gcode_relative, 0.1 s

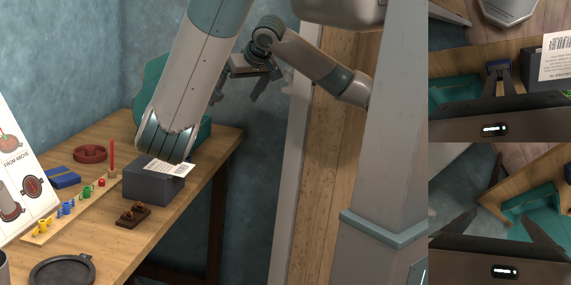R 505 -133 150, 55 -12 -83, 21 98 0, 128. L 453 98 40, 8 5 -100, -52 85 1, 16. Base. Camera -508 824 575, 69 -61 -37, -64 -76 6

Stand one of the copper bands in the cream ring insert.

T2 G91 G1 X-3.5 Y8.6 Z11.1 A1.1 B1.2 C0.3 S16.1
